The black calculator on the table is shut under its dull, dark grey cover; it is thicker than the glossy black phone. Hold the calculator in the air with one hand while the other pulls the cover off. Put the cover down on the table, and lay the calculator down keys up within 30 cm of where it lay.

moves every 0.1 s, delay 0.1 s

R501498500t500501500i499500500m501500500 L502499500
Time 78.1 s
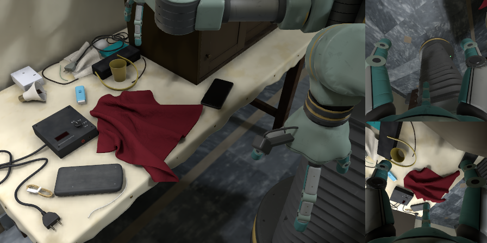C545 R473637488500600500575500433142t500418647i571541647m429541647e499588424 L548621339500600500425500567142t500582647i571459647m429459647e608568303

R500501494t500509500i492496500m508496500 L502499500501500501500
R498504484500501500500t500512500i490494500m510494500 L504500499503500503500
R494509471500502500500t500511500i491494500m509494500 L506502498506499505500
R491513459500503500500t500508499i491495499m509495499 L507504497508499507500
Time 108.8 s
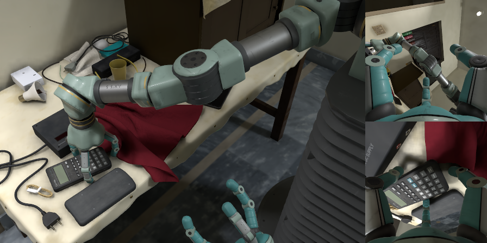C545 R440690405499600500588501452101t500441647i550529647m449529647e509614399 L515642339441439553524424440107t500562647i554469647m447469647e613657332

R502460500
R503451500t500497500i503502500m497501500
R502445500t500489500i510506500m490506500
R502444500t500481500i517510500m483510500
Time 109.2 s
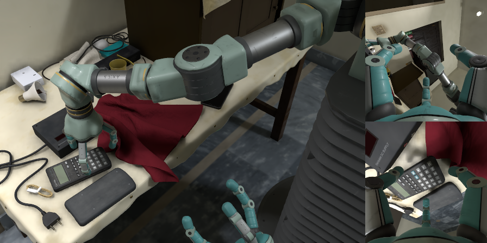C545 R440682405499600500588501452101t500441647i550529647m449529647e510607395 L515642339441439553524424440107t500562647i554469647m447469647e613657332

R502451500t500480500i518510500m482510500
R502461501t500487500
R502475501
hold
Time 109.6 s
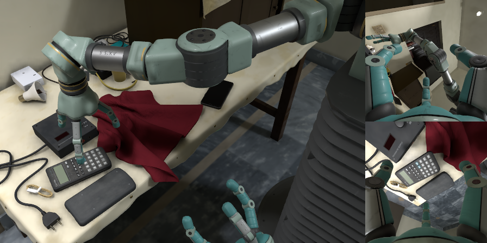C545 R440663405499600500588501452142t500419647i570540647m430540647e510596392 L515642339441439553524424440107t500562647i554469647m447469647e613657332

hold
hold
hold
hold
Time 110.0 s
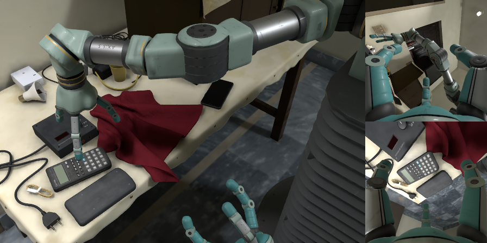C545 R440660405499600500588501452142t500418647i571541647m429541647e510595392 L515642339441439553523424440107t500562647i554469647m447469647e613657332

hold
hold
hold
hold
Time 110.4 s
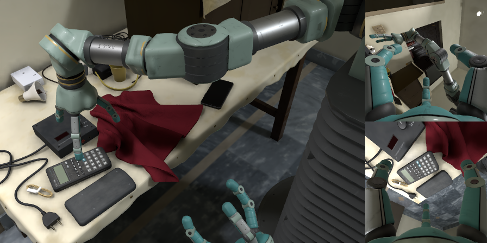C545 R440660405499600500588501452142t500418647i571541647m429541647e510595392 L515642339441439553524424440107t500562647i554469647m447469647e613657332

hold
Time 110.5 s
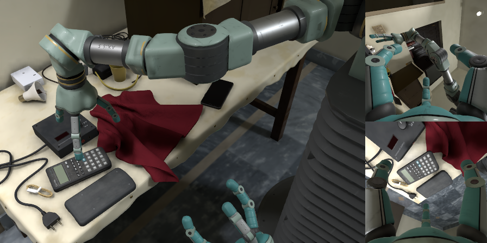C545 R440660405499600500588501452142t500418647i571541647m429541647e510595392 L515642339441439553524424440107t500562647i554469647m447469647e613657332

R502498500
done
